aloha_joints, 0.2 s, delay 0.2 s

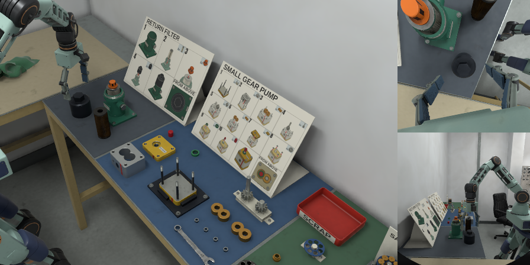R joints 20 39 51 107 -37 52 -70, 476 151 117, 0 1 -100, -88 -47 0, 118. Torso joints 396. Base. Camera -114 -1197 1080, 51 56 -65, 74 -67 0
[0.355, 0.675, 0.886, 1.870, -0.639, 0.910, -1.224, 0.86, 0.396, 0.000, 0.000, 0.000]

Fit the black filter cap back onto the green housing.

[0.366, 0.691, 0.902, 1.870, -0.662, 0.914, -1.277, 0.81, 0.396, 0.000, 0.000, 0.000]
